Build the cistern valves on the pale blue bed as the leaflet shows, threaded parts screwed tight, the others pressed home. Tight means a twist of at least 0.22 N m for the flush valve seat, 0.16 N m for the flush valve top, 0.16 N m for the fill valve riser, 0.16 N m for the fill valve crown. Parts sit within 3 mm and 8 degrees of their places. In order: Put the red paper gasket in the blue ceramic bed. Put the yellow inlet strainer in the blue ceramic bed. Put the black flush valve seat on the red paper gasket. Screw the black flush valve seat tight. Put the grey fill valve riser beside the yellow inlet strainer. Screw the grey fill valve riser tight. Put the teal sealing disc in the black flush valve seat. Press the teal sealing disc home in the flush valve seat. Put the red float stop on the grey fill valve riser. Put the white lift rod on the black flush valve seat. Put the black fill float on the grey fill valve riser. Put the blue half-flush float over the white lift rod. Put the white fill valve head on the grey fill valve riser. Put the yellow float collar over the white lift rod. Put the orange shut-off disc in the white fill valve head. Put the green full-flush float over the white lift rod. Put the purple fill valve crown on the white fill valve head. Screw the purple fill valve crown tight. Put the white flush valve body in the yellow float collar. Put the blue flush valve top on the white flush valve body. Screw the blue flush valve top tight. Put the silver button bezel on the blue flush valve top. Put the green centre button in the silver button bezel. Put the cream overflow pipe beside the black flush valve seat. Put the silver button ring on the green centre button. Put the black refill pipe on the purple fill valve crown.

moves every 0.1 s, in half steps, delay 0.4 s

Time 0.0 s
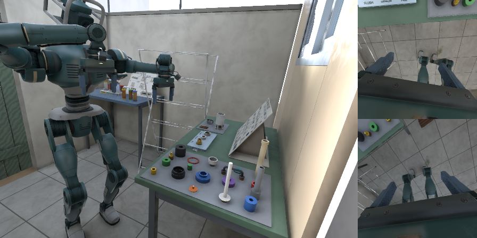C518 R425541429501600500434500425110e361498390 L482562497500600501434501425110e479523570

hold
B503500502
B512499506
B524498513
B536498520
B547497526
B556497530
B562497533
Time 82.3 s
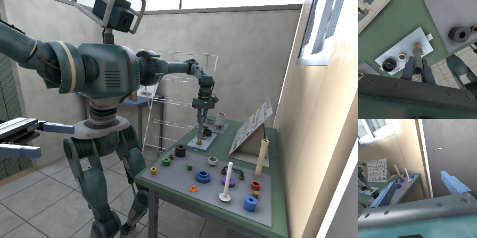C518 R438551344600503502502500400110e363477353 L536584485500600500405500468019e518515557

hold
hold
L500500500
hold
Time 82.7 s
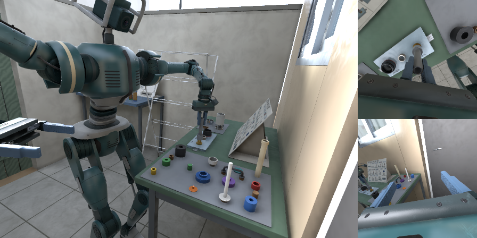C518 R438551344600503502502500400110e363477353 L536587486500600500405500468019e518515557

L500502500
L500508500
L500512500
L500516500
L500516500
hold
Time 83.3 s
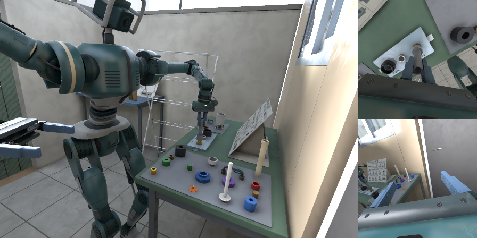C518 R438551344600503502502500400110e363477353 L536588486500600500405500468019e518515556

L500508500
hold
hold
L500508500500542500500
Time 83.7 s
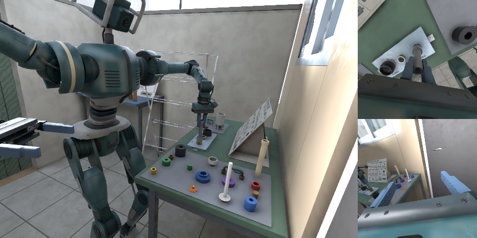C518 R438551344600503502502500400110e363477353 L536590486500600500405500468019e519516556

L500508500500584500500e500494498
L500508498498604500500e503496495
L500508498498606500500e500496498
L500508498498608500500
L500508500500608498500
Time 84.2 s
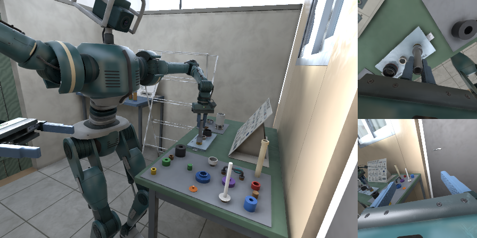C518 R438551344600503502502500400110e363477353 L536590486500600500401500487018e519516556

L498508500500608498500
L498508500498608498500
L498508500498608498500
L498508500499608496500
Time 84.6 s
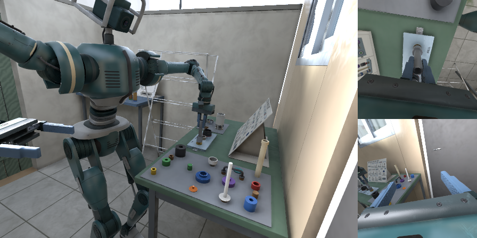C518 R438551344600503502502500400110e363477353 L536590485499600500419500558018e519515556

L498506500497608495500
L498506500496608497500
L496504501496608497500
L496504501496608497500
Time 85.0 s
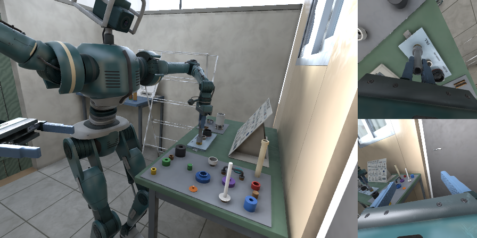C518 R438551344600503502502500400110e363477353 L536590485499600501482499598018e519515555

L496502501496608497500
L496502501496602499500e495498503
L496502501496566499500
hold
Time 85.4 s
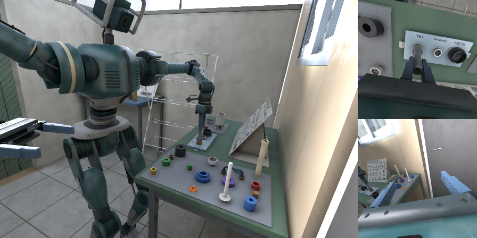C518 R438551344600503502502500400110e363477353 L536590485500600501555499583018e520516555

L497500504
L497500504498502502500
hold
hold
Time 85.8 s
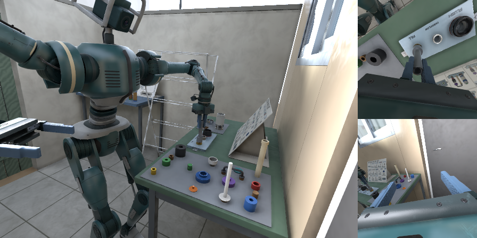C518 R438551344600503502502500400110e363477353 L536590485500600501592499540018e520515555

L497502504498500502510
hold
hold
hold
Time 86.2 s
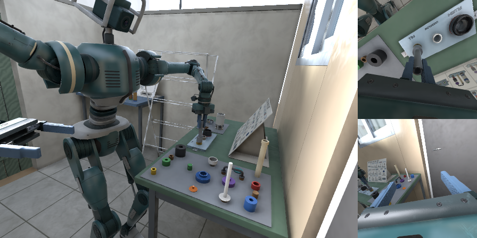C518 R438551344600503502502500400110e363477353 L536590485500600501592499539018e520515555

L500498500500492500500
L500498500500454500500
L500498500500412500500
L500500500500390502500
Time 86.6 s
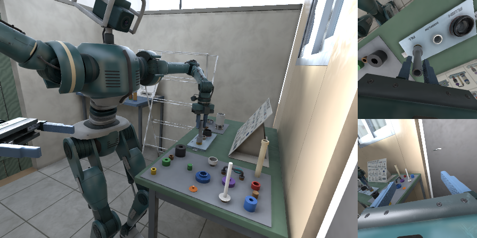C518 R438551344600503502502500400110e363477353 L536591485500600500592500539028e519516556

L500500498500386502500
L500500498502386502500e503496495
L500500500502386502500
L500500500500386500500
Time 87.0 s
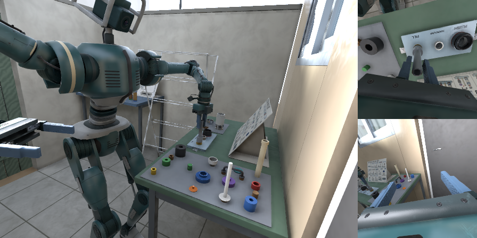C518 R438551344600503502502500400110e363477353 L536590485500600500568500573028e519516556

L500500500500386500500
L500500500502386502500
L500500500502386502500e501496496
L500500500500386502500
